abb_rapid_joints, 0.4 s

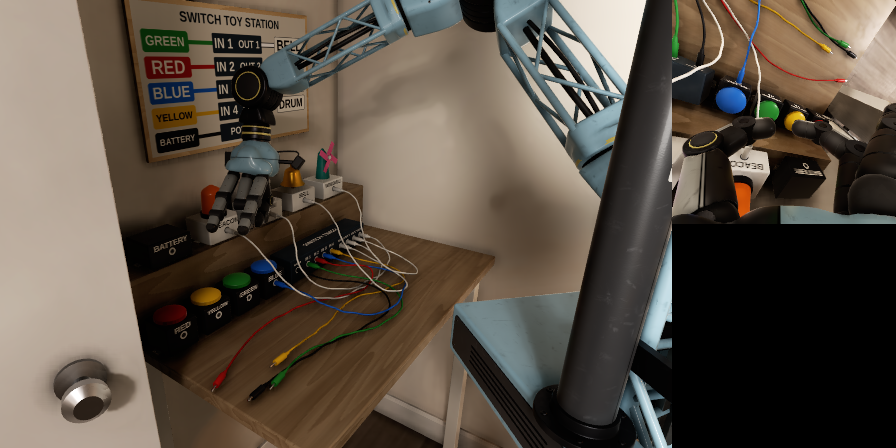R joints -12 42 48 90 -19 64 -97, 518 524 203, -22 10 -97, -90 35 24, 19, tips 0 -22 158, 30 125 157, 0 20 160, -30 125 157. Torso joints 438. Base. Camera -346 504 528, 92 -17 -35, -18 -98 0
MoveAbsJ [-12.1,42.4,48.4,90.1,-18.8,63.6,-96.6], vmax, fine, tool0;
g_MoveTo 18.9;
Set_thumb [0.0,-22.4,157.6];
Set_index [30.3,125.1,156.7];
Set_middle [0.0,19.9,160.0];
Set_ring [-30.3,124.7,156.7];
Set_torso [438.0];
Set_base [0.0,0.0,0.0];

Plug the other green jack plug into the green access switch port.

MoveAbsJ [-13.6,42.4,50.7,96.7,-24.4,61.5,-105.5], vmax, fine, tool0;
g_MoveTo 18.8;
Set_thumb [0.0,-22.2,157.7];
Set_index [30.3,125.6,156.2];
Set_middle [0.0,19.8,160.1];
Set_ring [-30.3,124.6,156.8];
